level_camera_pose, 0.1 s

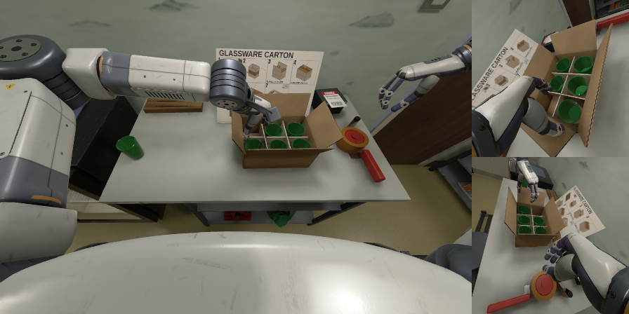R 458 308 378, -12 97 -21, -86 0 51, 10, tips 15 34 124, 21 59 125, 4 59 125, -12 60 122, -28 62 109. L 66 378 349, 0 100 0, -67 0 -74, 78, tips 15 1 124, 24 -92 126, 7 -92 125, -10 -42 58, -22 -41 52. Base. Head 0 57. Camera 556, 0 84 54, 100 0 0
R614577345488597479414500551010t500500500i500500500m500500500r500500500l500500500 L516594337500600500433500426078t500500500i500500500m500500500r500500500l500500500 B500500500 E500500

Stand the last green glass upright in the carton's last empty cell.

L511586339499600501433500426079t499499500i500499500m500499500r500501505l501503504
